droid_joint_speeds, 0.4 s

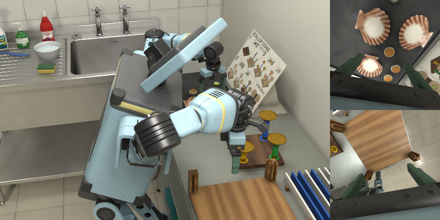R joints 12 134 32 124 136 -80 46, 334 -274 1190, 0 0 -100, 0 -100 0, 110. L joints 100 95 -76 128 94 -92 -31, 322 439 1011, 1 -1 -100, 90 43 0, 110. Torso joints 458. Base. Camera 154 -1362 2092, -3 83 -55, 100 2 -1

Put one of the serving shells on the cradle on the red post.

[0.00, 0.00, 0.00, -0.01, 0.00, 0.00, 0.00, 0.00, -0.02, 0.58, -0.48, 0.26, -0.25, 0.42, -0.84, 0.00, -0.001, 0.000, 0.000, 0.000]
